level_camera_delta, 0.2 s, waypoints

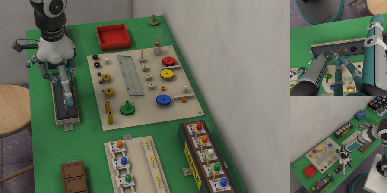R -232 830 1007, 0 100 0, 76 0 65, 3, tips 0 -8 147, 107 -35 134, 6 8 147, -6 8 147, -109 -36 132. Base. Camera 904, 1 66 75, 100 -1 0

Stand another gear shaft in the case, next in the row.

R504510502500500499498t500503499i504499496m499499498r501497498l498499498 B500500500
